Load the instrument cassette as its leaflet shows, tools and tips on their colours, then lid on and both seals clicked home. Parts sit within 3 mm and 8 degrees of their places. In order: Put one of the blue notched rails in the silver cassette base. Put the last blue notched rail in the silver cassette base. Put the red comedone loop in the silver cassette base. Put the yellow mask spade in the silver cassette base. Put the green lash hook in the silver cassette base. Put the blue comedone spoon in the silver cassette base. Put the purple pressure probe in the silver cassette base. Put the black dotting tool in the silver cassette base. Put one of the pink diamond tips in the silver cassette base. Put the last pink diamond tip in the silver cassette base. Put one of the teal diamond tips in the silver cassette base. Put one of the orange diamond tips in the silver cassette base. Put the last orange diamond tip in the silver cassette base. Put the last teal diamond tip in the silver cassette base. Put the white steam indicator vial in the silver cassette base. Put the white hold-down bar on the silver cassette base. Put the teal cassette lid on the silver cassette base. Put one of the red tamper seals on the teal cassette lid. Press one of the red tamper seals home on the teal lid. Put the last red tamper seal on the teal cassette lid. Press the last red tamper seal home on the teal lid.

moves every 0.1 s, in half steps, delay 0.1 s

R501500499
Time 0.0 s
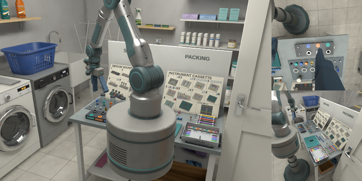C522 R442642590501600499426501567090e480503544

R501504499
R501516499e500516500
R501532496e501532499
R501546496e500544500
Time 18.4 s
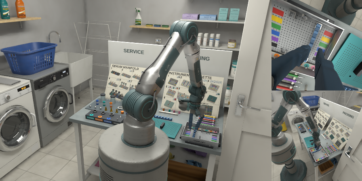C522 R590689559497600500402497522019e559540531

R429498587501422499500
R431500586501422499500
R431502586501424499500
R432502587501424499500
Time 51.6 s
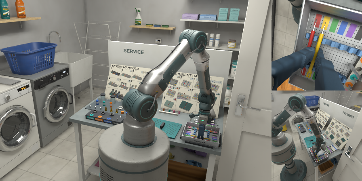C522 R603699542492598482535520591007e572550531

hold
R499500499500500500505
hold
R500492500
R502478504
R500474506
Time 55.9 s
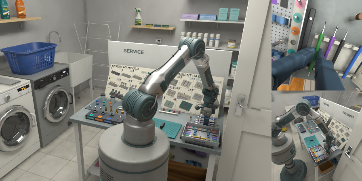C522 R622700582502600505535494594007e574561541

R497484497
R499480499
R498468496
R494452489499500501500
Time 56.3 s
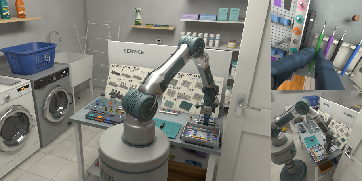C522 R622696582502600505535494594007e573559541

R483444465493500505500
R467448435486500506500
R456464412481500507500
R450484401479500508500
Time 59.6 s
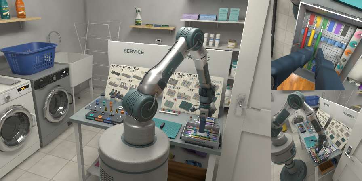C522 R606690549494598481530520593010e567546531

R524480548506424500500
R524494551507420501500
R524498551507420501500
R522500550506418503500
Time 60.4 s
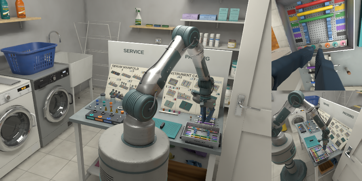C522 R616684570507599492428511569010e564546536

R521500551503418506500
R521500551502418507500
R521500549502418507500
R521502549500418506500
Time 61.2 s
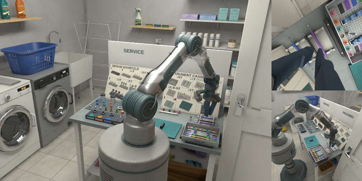C522 R626684591501600500410501457010e570558543

R521508546496420504500
R519520544494422503500
R514532535496438502500
R508542521500464500500
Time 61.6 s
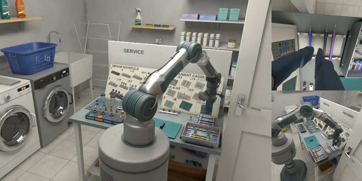C522 R630686601497600496449495414010e573569550

R505534507501486499500
R501518501
hold
R499500499500500500500
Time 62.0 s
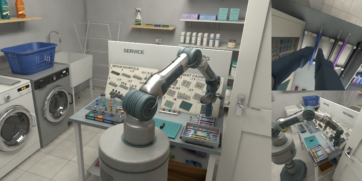C522 R632692604498600495465494407010e575576553

hold
hold
R499512499
R497526497501500499500
R497532497
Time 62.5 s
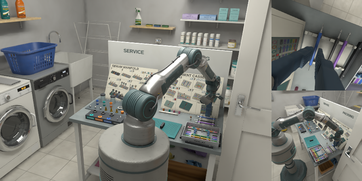C522 R632693604498600495465494407010e575577553

R499526499
R499520499
R499514499
R499508499
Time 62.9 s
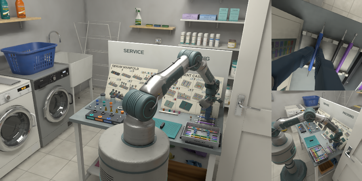C522 R631699604498600495465495407010e576580554

hold
hold
R499500499500500500497
hold
hold
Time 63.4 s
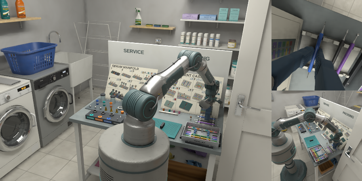C522 R631700604498600495465495407010e576580554

hold
hold
R499494499
R499482499500500500497
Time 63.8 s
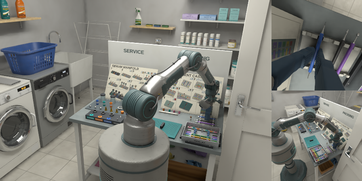C522 R631700604498600495465495407007e576580554

R498456496501506499500
R495434490501516499500
R487432475503540500500
R481446461504566498500
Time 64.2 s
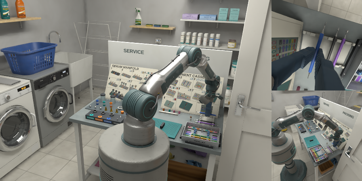C522 R631689603499600496456496410007e574574552

R479470454506580497500
R478488453506582497500
R479500451503582497500
R478500453501582496500
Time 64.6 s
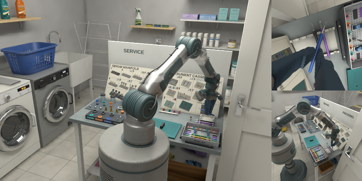C522 R626684594501600500414501449007e571561545

R478500453503582494500
R479500451503582494500
R479500451500582494500
R479500451498582496500
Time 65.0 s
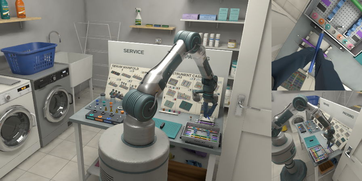C522 R622684584505600500400505507007e568553540

R478500453497582494500
R478502450497582494500
R478500453496582496500
R478500450494582497500
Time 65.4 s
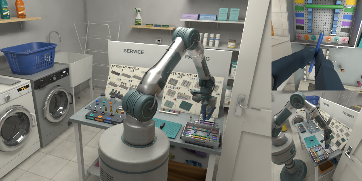C522 R618684574508599494423510563007e565548537

R476500452494582497500
R476500452494584497500
R475500450493584499500
R476502452493582499500
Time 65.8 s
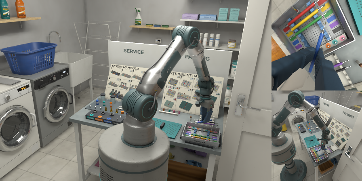C522 R613684564504599486473515595007e564546535

R475510453494578500500
R478520459494572500500
R483532471496552502500
R489536482496528502500
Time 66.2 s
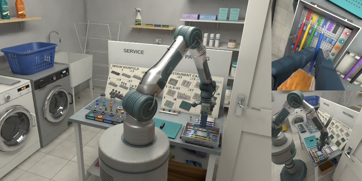C522 R608687555495598482527519594007e566546533

R494524492497512500500
hold
hold
hold
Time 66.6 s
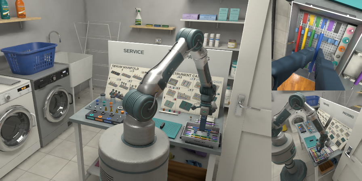C522 R607691553493598481535520591007e569549534

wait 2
R498516496501500501500
R495530493
R497534492
R495528493
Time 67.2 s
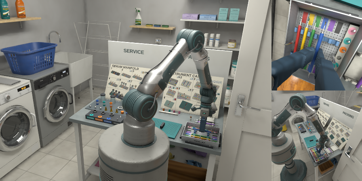C522 R607694553492598482535520592007e570551534

R497522494
R498514496
R499508499
hold
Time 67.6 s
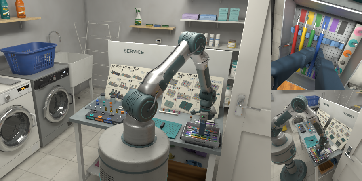C522 R607698552492598482535520591007e572553535

hold
R499500499
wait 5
R499500499501500499503
hold
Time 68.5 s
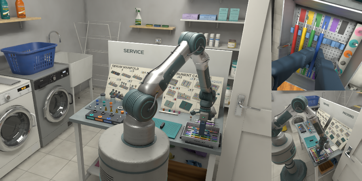C522 R607699552492598482535520592007e572554535

R500492500500500500500
R502478504
R500472506
R499480504
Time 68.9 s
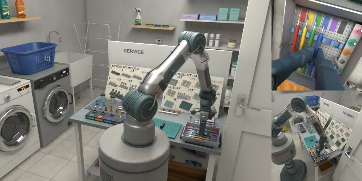C522 R607697552492598482535520592009e571552535

R500476506
R506456514503500500500
R517442537508500497500
R533448571514500494500
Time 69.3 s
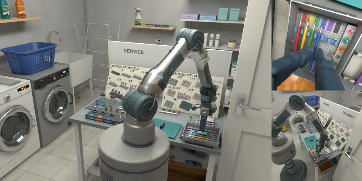C522 R608690554493598483535519592009e568548533

R547466597518500492500
R554488608521500492500
R552510604521500492500
R547532594519500493500
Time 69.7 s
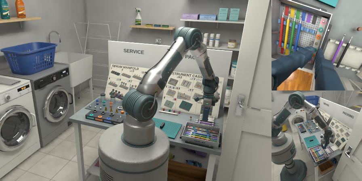C522 R617682573498600494536506593009e567549535

R535544569515500495500
R517548537510500495500
R505536513
hold
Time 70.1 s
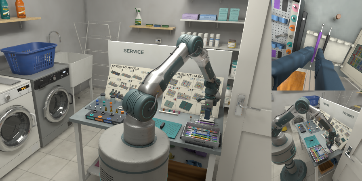C522 R625690588501600504536496593009e572558542

hold
hold
R499516499
R497530497500498500500
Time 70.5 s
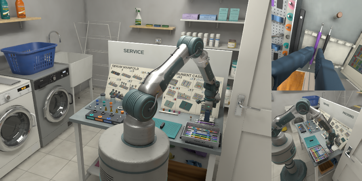C522 R625692588502600505536495593009e572559542

R497534497
R499528499
R499522499
R499516499
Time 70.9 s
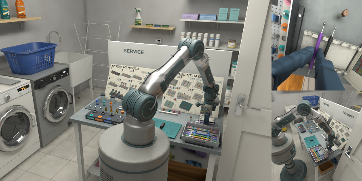C522 R625698588502600505535495594009e574563544

R499510499
hold
hold
R499504499500500500503
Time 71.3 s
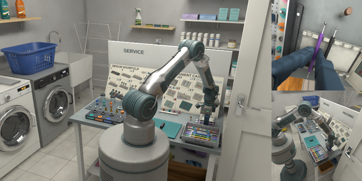C522 R625700588502600505535495594009e575564544

R499504499500500500503
R499502499500500500497
hold
hold
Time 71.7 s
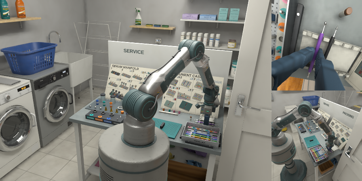C522 R625700588502600505535495594007e575564544

hold
R499498499500500500497
R499492499
R499484499
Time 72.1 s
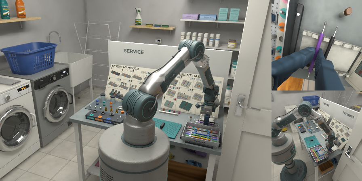C522 R625700588502600505535495594007e575564544

R497480497
R497466494
R495444493
R487426475494500500500
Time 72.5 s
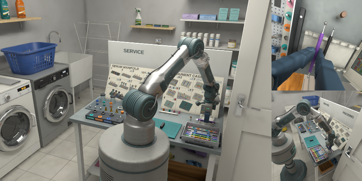C522 R625693587502600505535495594007e573561543

R473420449487500505500
R459436420482500508500
R450468398478500510500
R447508395475502510500
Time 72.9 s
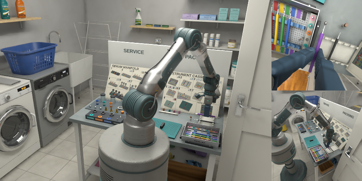C522 R618679575499600496535504594007e567549536

R451542408478502510500
R466558434483500506500
R483556465
R492538488496500502500
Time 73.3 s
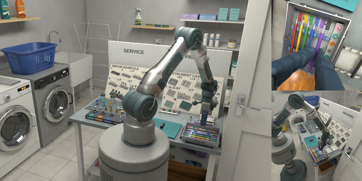C522 R610687559493598483535518592007e567548534

R496518496
R499504499
hold
hold
R497514497
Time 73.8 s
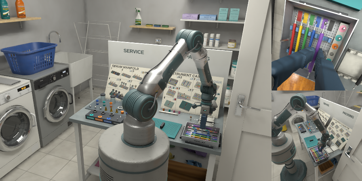C522 R609691558493598482535520592007e569551535

R495530493
R495536493
R497530494
R497522494
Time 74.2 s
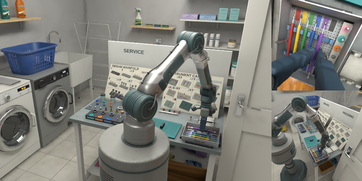C522 R609695557492598482535520592007e571553537

R497514494
R497506497
hold
hold
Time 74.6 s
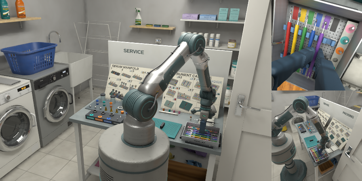C522 R609699556492598482535520592007e572555537

hold
R499502499500502500503
hold
R499492501
R500478506
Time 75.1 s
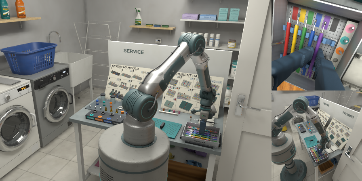C522 R609699556492598482536520591010e572555537

R502466507
R502460507
R502458507
R503458508
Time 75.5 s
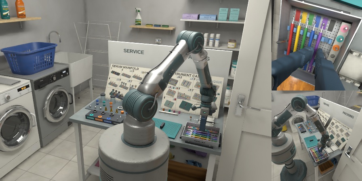C522 R609693558492598482536520591010e570552536

R510464525504500498500
R518474557510498495500
R527488589514498494500
R535500610519500493500
